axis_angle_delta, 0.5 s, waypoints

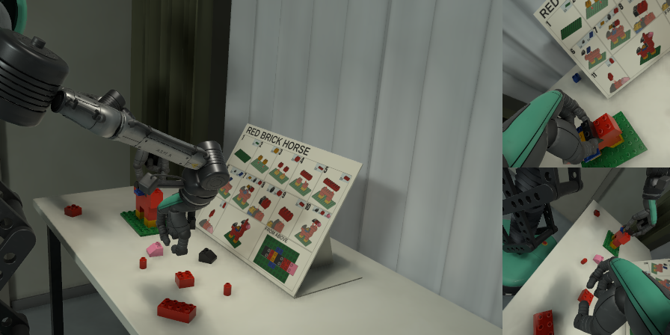R 334 -346 104, 0 1 -100, -6 100 1, 11, tips 18 29 106, 17 66 107, 6 44 74, -10 40 66, -22 39 59. L 422 22 118, 0 0 -100, -100 -1 0, 15, tips 15 -25 124, 15 -66 125, 7 -45 63, -10 -42 56, -22 -42 51. Camera -11 -1219 537, 48 83 -27, 87 -49 6

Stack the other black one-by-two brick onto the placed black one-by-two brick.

right position: 0.1 0.0 0.0; rotation: -0.13 0.94 -0.32 0.1; gripper: 1.1; thumb: 0.0 0.0 0.0; index: 0.1 -0.1 0.0; middle: 0.0 0.0 0.0; ring: 0.0 0.0 0.0; little: 0.0 0.0 0.0
left position: 0.0 0.0 0.0; rotation: 0.44 0.90 -0.06 0.3; gripper: 1.7; thumb: 0.0 0.1 0.0; index: 0.0 -0.1 0.0; middle: 0.0 0.0 0.0; ring: 0.0 0.1 0.0; little: 0.0 0.0 0.0
